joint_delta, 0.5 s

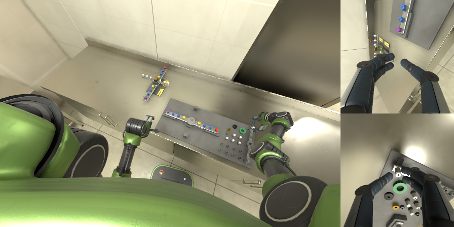R joints 34 33 45 34 -62 112, 599 -512 69, -8 -1 -100, -92 -38 7, 18, tips 0 -18 145, 12 17 146, -12 18 147. L joints 0 -30 136 0 -96 0, 394 219 212, 77 0 -64, -64 0 -77, 13, tips 0 16 145, 12 -14 146, -12 -14 146. Torso joints 824. Base. Camera 96 14 941, 46 12 -88, 24 -97 0

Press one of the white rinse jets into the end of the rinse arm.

R516467574493457511501t500500500i500500501m500499500 L500500500500500500501t500500500i500500500m500500500 B500500500
